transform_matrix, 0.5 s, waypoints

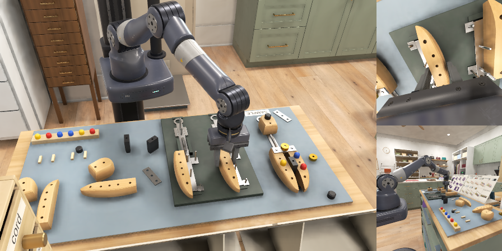R 679 179 56, 0 0 -100, -16 -99 0, 41. Base. Camera 1285 -153 766, -72 25 -64, 32 95 1
matrix: 0.987 -0.158 -0.003 0.679 -0.158 -0.987 -0.001 0.179 -0.003 0.002 -1.000 0.056; gripper: 0.041
base: 0.000 0.000 0.000

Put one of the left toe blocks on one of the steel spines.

matrix: 0.901 -0.433 -0.012 0.677 -0.433 -0.901 0.001 0.132 -0.011 0.004 -1.000 0.115; gripper: 0.045
